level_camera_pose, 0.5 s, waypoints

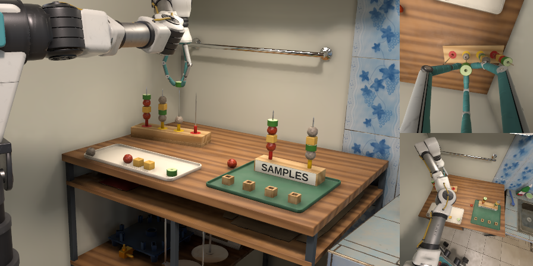R -68 279 1766, 0 100 0, -58 0 82, 26, tips 0 -20 199, 17 9 199, -16 9 199. Base. Camera 501, 1 26 97, 100 -2 0
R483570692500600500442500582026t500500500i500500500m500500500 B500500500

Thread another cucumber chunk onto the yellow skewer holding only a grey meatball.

R483577692500600500442500582011t500508498i493494497m508495497
